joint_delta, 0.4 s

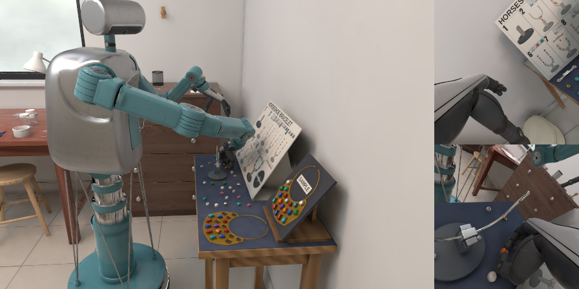R joints 77 6 -92 47 112 -66 -84, 507 -4 2, 3 -6 -100, -43 90 -7, 2, tips 18 33 107, 19 57 108, 6 43 72. L joints 30 34 -10 126 30 -101 27, 479 279 158, 0 0 -100, -100 0 0, 96, tips 15 12 123, 21 -106 124, 4 -106 125. Torso joints 301. Base. Camera 360 -1212 581, 8 93 -36, 100 -8 2

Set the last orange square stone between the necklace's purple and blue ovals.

R583601486701496544698498t500505497i501495497m500500496 L501500500501500498500500
